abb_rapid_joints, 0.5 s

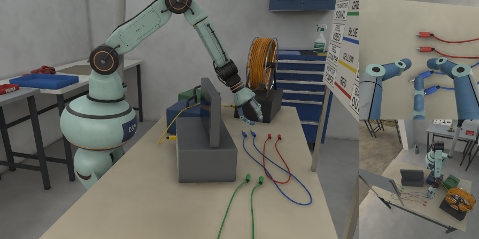R joints -17 41 102 81 -18 50, 613 125 70, 58 -11 -81, -43 -89 -18, 32, tips 0 -24 147, 21 12 146, -21 12 147. Torso joints 297. Base. Camera 605 -1088 493, -25 90 -34, 96 27 0
MoveAbsJ [-17.3,41.1,102.4,81.1,-18.0,49.7], vmax, fine, tool0;
g_MoveTo 31.6;
Set_thumb [0.0,-23.7,146.7];
Set_index [20.6,11.8,146.4];
Set_middle [-20.9,11.9,146.9];
Set_torso [297.1];
Set_base [0.0,0.0,0.0];

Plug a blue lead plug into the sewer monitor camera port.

MoveAbsJ [-5.8,41.2,100.3,69.7,9.9,44.3], vmax, fine, tool0;
g_MoveTo 31.5;
Set_middle [-21.1,11.6,146.8];
